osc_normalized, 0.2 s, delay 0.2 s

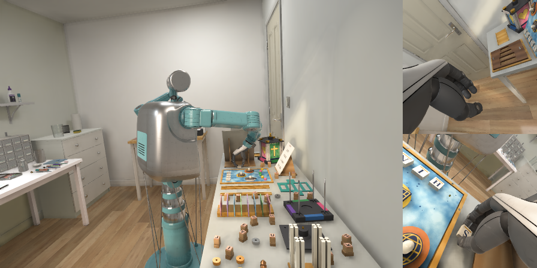R 452 -91 27, 1 -1 -100, -69 72 -2, 21, tips 15 30 125, 21 65 125, 4 65 126. L 360 399 334, 0 0 -100, -99 17 0, 20, tips 15 -29 124, 21 -64 125, 4 -64 125. Base. Camera -480 -1269 507, 48 86 -17, 86 -50 -8

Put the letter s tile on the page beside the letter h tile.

[0.000, -0.001, 0.011, 0.000, 0.000, 0.000, 0.87, 0.000, 0.000, 0.000, 0.000, 0.000, 0.000, 0.000, 0.000, 0.000, 0.000, 0.000, 0.000, 0.000, 0.000, 0.000, 0.58, 0.000, 0.000, 0.000, 0.000, 0.000, 0.000, 0.000, 0.000, 0.000, 0.000, 0.000, 0.000]
